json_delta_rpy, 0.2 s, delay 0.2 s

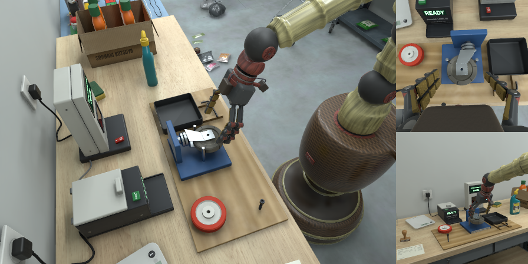R 676 0 127, 42 0 -91, -1 -100 0, 116. Camera 890 508 754, -19 -61 -77, -94 33 -3

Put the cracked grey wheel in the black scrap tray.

{"arm": {"position": {"x": 7.6, "y": 0.5, "z": -16.7}}}
